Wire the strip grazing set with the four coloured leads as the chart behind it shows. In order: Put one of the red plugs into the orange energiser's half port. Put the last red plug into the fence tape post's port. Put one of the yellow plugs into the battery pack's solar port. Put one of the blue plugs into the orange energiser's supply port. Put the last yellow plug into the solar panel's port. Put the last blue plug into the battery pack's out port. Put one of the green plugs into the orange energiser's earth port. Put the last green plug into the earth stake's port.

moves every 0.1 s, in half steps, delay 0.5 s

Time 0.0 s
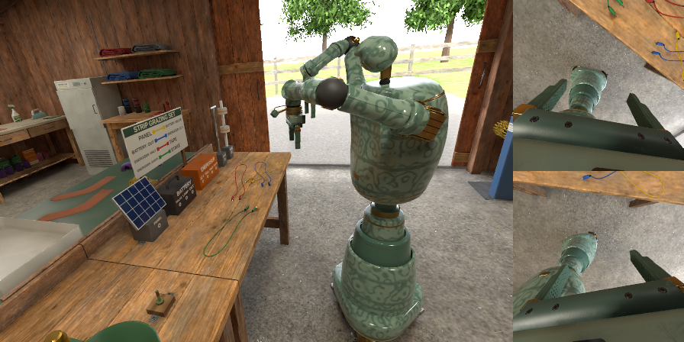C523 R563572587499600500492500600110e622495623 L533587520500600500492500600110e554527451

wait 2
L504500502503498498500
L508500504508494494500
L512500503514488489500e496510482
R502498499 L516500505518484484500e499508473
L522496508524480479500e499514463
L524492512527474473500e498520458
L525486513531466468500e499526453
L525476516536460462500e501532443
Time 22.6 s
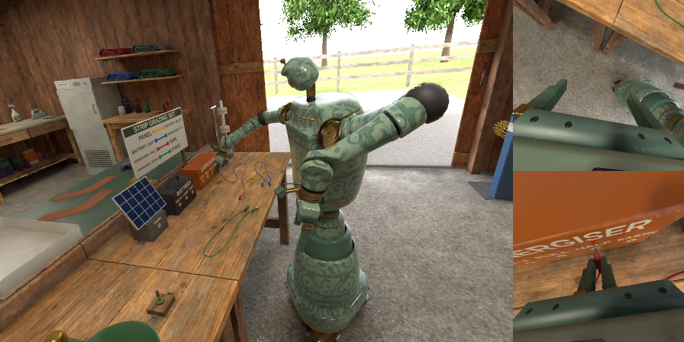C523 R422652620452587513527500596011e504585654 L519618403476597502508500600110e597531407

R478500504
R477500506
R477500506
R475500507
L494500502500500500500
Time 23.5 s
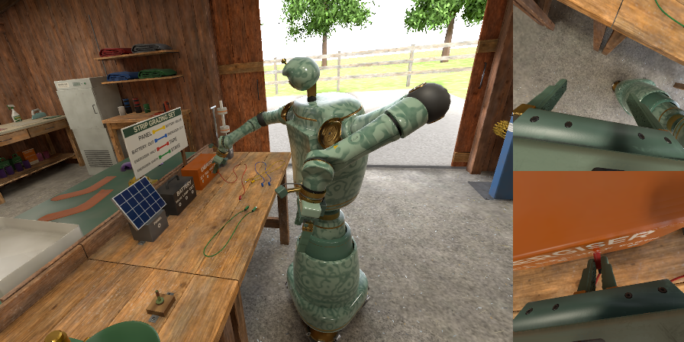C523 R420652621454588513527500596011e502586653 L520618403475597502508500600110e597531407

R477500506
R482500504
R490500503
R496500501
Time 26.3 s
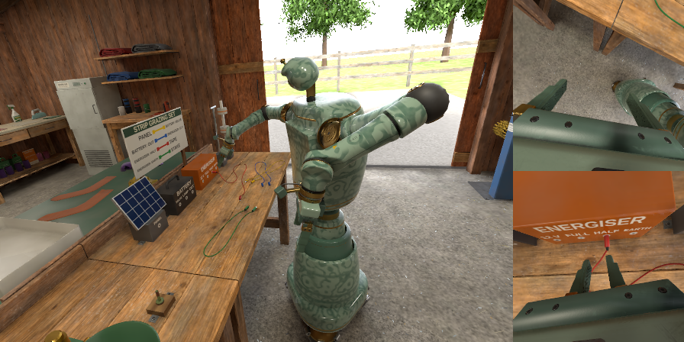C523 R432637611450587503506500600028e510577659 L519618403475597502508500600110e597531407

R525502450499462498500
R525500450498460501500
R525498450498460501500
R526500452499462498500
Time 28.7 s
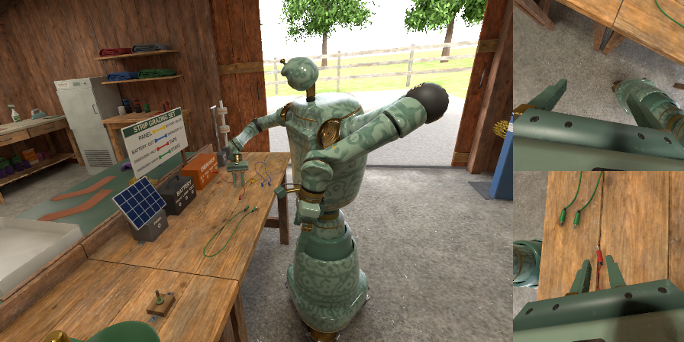C523 R463648553500586450400499499028e494593645 L519618403475597502508500600110e597531407

R498538491
R497546490
R497544492500502500500
R501538494
R502528499
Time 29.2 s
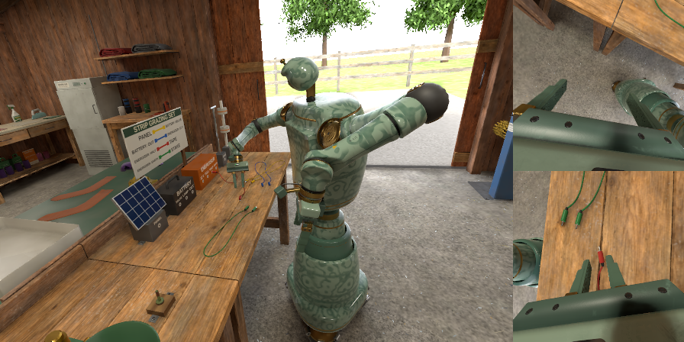C523 R463650552500587450400499499028e493594644 L519618403475597502508500600110e597531407

R501520502
R500514500
hold
hold
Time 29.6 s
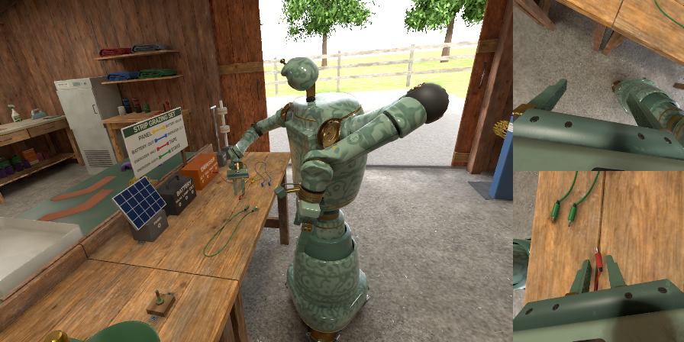C523 R462659550500586450400500500028e493599642 L519618403475597502508500600110e597531407

R500506500500500500472
hold
R503506500
hold
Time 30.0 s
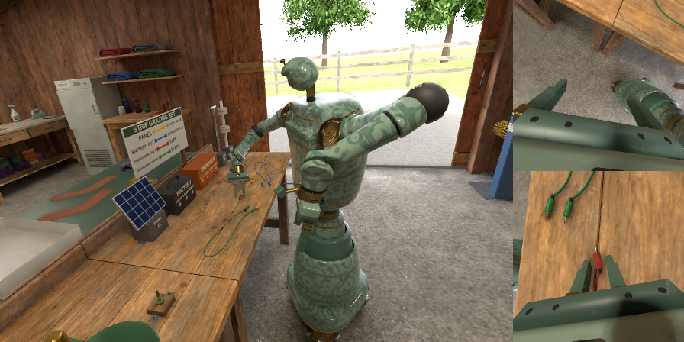C523 R462662551499586450400499500028e494600641 L520618403475597502508500600110e597531407

hold
hold
hold
hold
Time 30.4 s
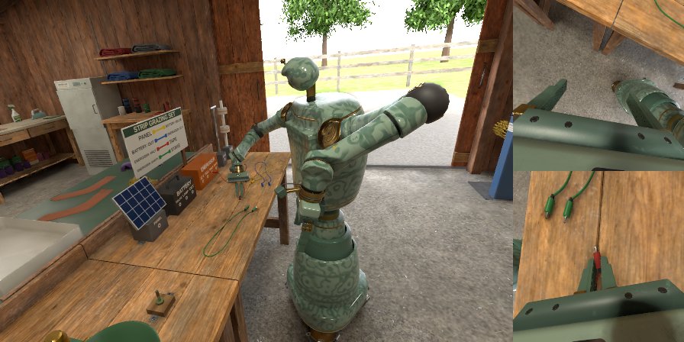C523 R462662551499586449400499500010e494600641 L520618403475597502508500600110e597531407

R501482507502504499500
R499458518502508499500
R498432527500512500500
R497420535500516500500
R498424552500522500500
R499438570499528498500
R499458590499532498500
R497478604500534500500
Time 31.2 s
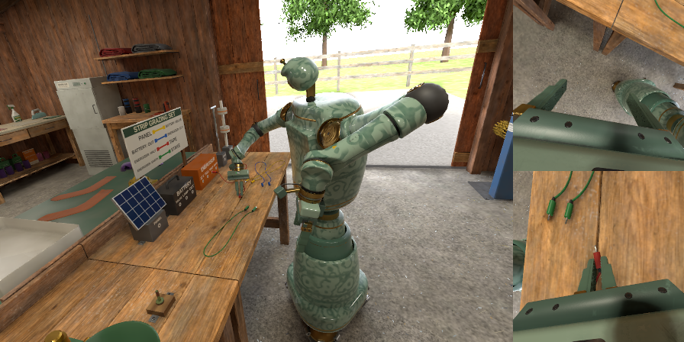C523 R462656553498587450400500504010e495595645 L519618403475597502508500600110e597531407

R498494611500536500500
R499500612500538500500
R500500614502538499500
R501500616502536499500
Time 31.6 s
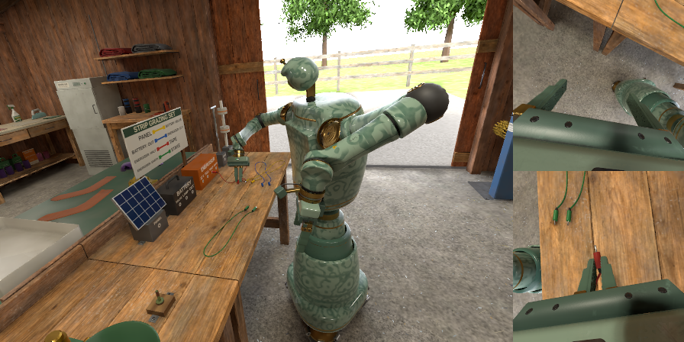C523 R462641566489586451402500522010e506582656 L519618403475597502508500600110e597531407

R500500617500536500500e566444507
R500502614501538502500
R500500614503538500500
R500500614502536499500
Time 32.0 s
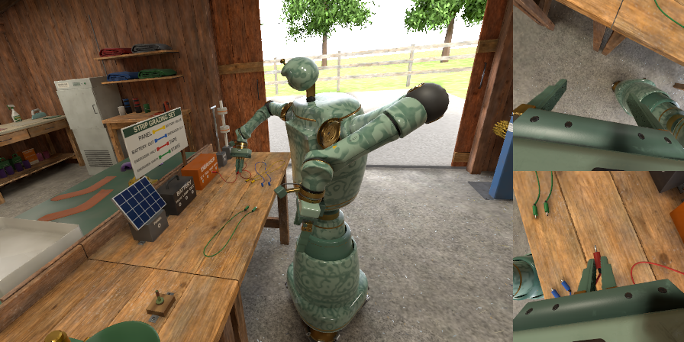C523 R461640589476586456412500548010e522565663 L519618403475597502508500600110e597531407

R500500617500538500500
R501500616500538500500
R503500617502538499500e532492498
R501500616502536499500
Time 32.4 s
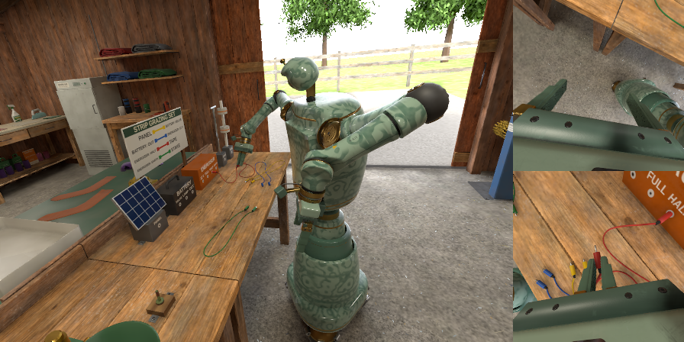C523 R461640614464586464429499570010e535554664 L519618403475597502508500600110e597531407

R501500616503536500500
R501500616503538500500
R503500614502538499500
R503500614502538499500
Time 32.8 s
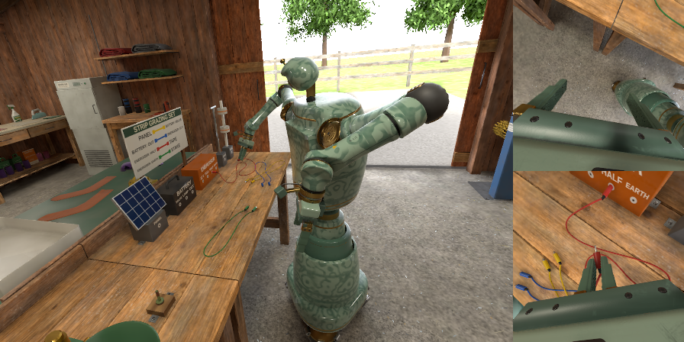C523 R461640639456586475451500587010e543550663 L519618403475597502508500600110e597531407

R503500617501538502500
R501502616503536500500
R494510606503536500500
R486522592503534500500
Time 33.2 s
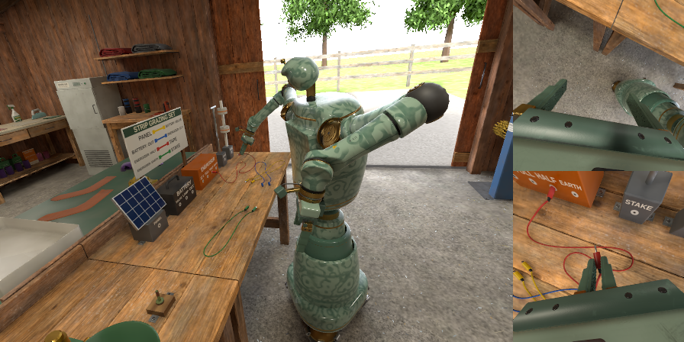C523 R461640664451586488477500597010e545551663 L519618403475597502508500600110e597531407

R473538567502528499500
R463548537502522499500
R465548517503516500500
R473540508501510502500
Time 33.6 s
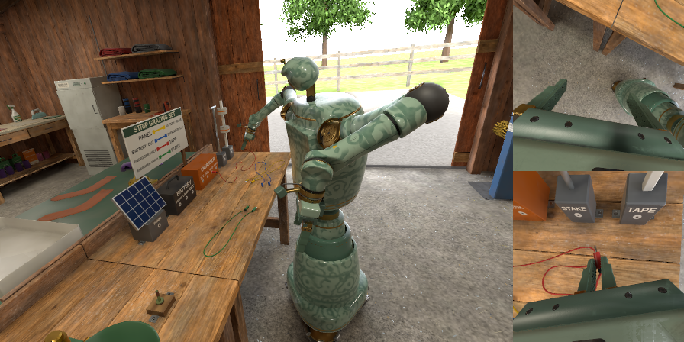C523 R461640689449586502504500600010e543554664 L519618403475597502508500600110e597531407

R484522502
hold
hold
hold
